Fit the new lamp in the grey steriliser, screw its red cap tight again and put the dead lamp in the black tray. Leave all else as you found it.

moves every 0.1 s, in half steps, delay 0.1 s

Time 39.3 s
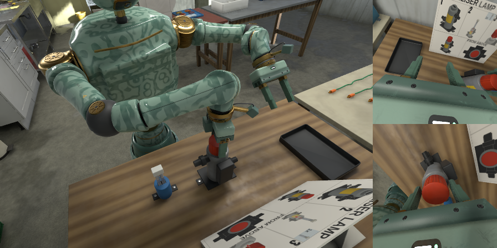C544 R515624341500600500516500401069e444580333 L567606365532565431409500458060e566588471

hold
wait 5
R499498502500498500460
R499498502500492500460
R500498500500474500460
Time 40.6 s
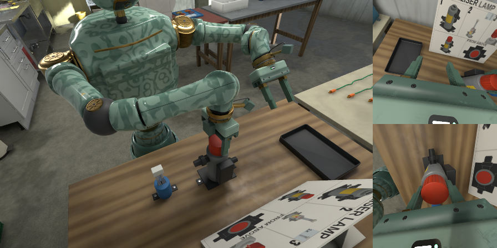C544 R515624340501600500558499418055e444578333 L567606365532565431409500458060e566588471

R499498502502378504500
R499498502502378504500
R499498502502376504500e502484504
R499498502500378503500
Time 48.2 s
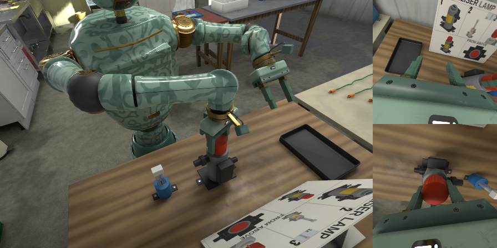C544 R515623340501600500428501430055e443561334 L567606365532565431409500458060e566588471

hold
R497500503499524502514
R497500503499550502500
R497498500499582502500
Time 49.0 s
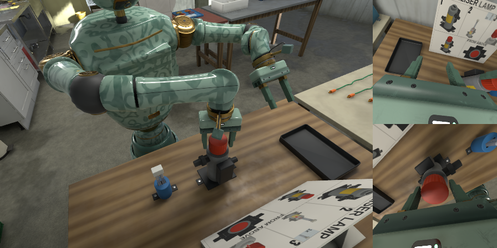C544 R515623341500600500400500508069e444562334 L567606365532565431409500458060e566588471

R499498502498616499500
R499498502498618499500
R500498500498616499500
R500500500498616499500e500516497
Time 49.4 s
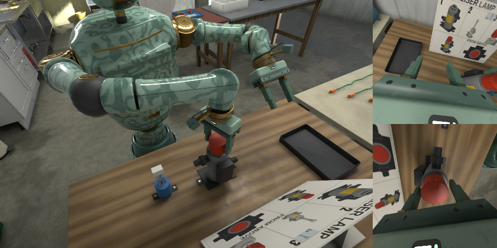C544 R515623341500600500440500580069e443563334 L567606365532565431409500458060e566588471

R500500500498616499500
R499498502500618500500
R499498502498616499500
R499500502498616499500
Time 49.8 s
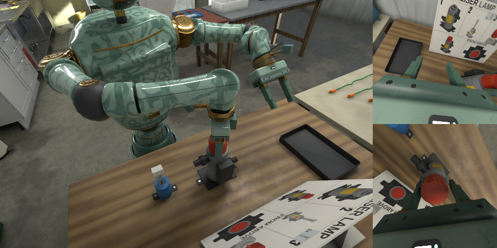C544 R515623340500600500520500598069e443566333 L567606365532565431409500458060e566588471

R500500500498616499500
R500498500500618500500
R499500502500618500500e501522498
R499500502497616500500
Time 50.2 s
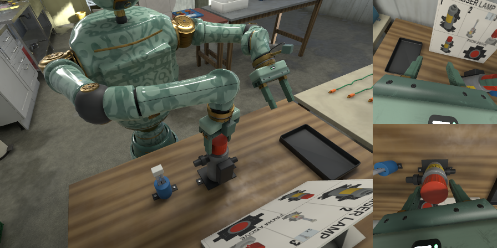C544 R515623340500600500587500550069e443569333 L567606365532565431409500458060e566588471

R499500502497616500500
R499498502498616499500
R499498502498618499500
R499500502500616500500
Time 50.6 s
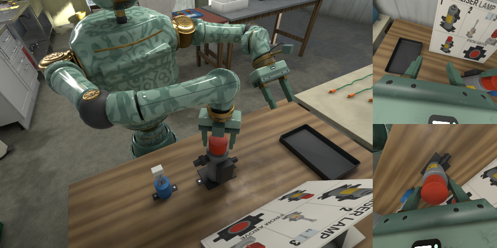C544 R515623341500600500595500468069e444573333 L567606365532565431409500458060e566588471

R500500503500614500500
R499500502498596499500
R499498502498568499460
R498498499500516500460
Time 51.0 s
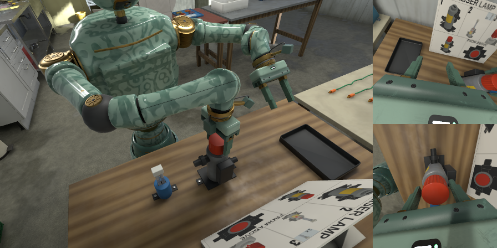C544 R515623341500600500548500412069e444576333 L567606365532565431409500458060e566588471

R500498500500466500460e502500501
R499498502502422501490
R499498502502396501490
R499498502502386501490
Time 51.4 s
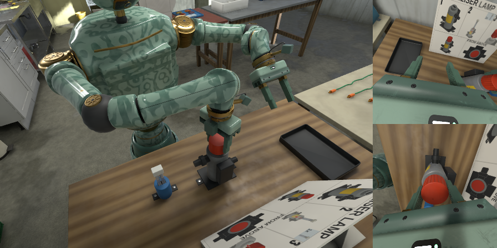C544 R515623340501600500573499432055e444576333 L567606365532565431409500458060e566588471

R499496502502382501500
R500496500500382503500
R500496500502382504500
R500496500502384504500
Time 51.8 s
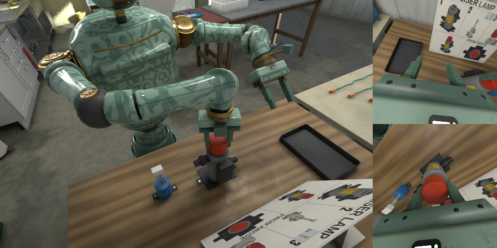C544 R515623341501600500600499510055e443572332 L567606365532565431409500458060e566588471

R500496500500384503500e505488504
R500494500499382504500
R501494498499384504500
R501494498499384504500
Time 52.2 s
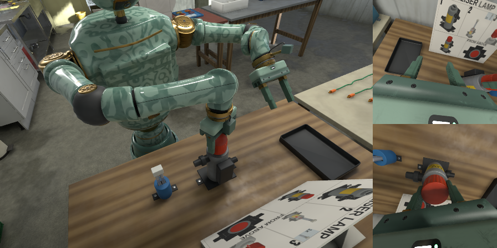C544 R515623341501600501559499581055e443569332 L567606365532565431409500458060e566588471

R501494498499382502500
R503494500499382502500
R503494500499382502500
R503494500499382502500
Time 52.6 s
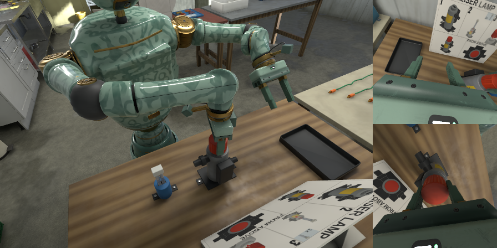C544 R515622340501600501479499598055e443565333 L567606365532565431409500458060e566588471

R502494501499384502500
R502494501499384502500e506494505
R502494501500384503500
R502494501500382503500
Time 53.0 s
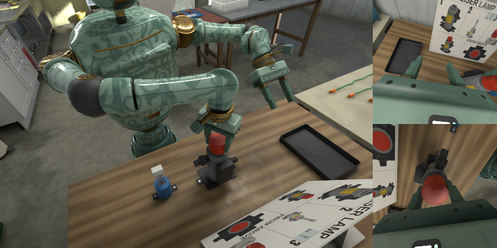C544 R515622340501600500413500549055e443563333 L567606365532565431409500458060e566588471

R502492501500382503500
R500492503500382503500
R500492503500386503500
R499492502500404503500
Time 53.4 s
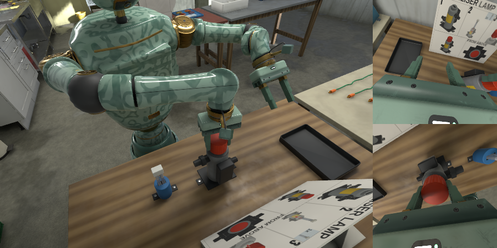C544 R515622340501600500406501467055e443561334 L567606365532565431409500458060e566588471

R499492502500428503500 L499498502
R499492502500460503500
hold
hold
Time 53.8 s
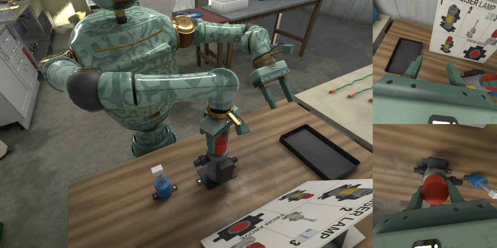C544 R515622340501600500429501430055e443560334 L567606365532565431409500458060e566588471

hold
R499498502500500500500
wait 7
R499496502499524502514
R499494502499552502500
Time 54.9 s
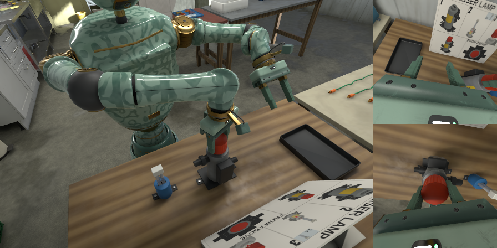C544 R515622340501600500429501430055e443560334 L567606365532565431409500458060e566588471

R499494502499582502500
R499498502497602500500
R499502502498612499500
R499502502498616499500
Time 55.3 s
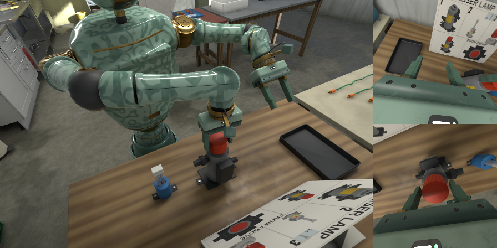C544 R515621340500600500403500476069e444560335 L567606365532565431409500458060e566588471

R498500499498618499500
R500498500498618499500
R499500502498618499500
R499500502498618499500
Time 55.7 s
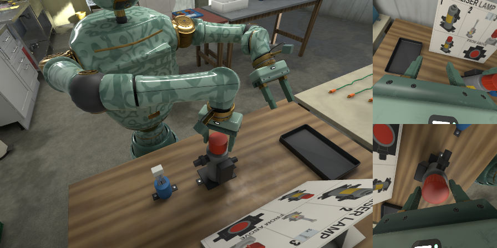C544 R515622340500600500418500557069e444562334 L567606365532565431409500458060e566588471

R499500502498616499500e498516496
R499500502498618499500
R498500499498616499500
R498500499498616499500
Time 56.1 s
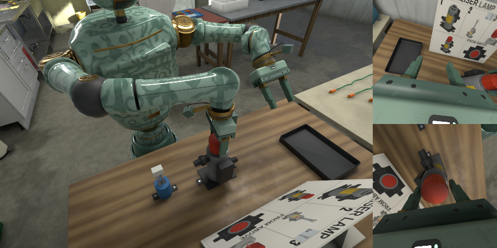C544 R515622341500600500489500599069e444564334 L567606365532565431409500458060e566587471

R499500502498618499500
R499500502498618499500
R499500502498616499500
R499498502500616500500
